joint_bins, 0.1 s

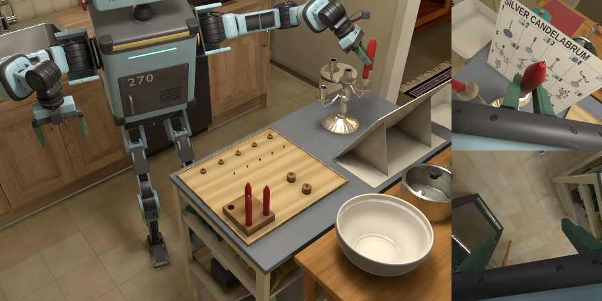R joints 137 72 -98 121 -73 100 -130, 378 -346 290, 0 0 -100, 0 100 0, 110. L joints 138 100 -97 103 59 -78 -137, 419 698 326, 52 48 -71, 67 -74 0, 20. Torso joints 459. Base. Camera 1551 -259 1077, -73 26 -63, 37 93 -4

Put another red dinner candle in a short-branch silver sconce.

128 128 128 128 128 128 128 255 127 128 127 128 128 129 129 0 128 128 128 128
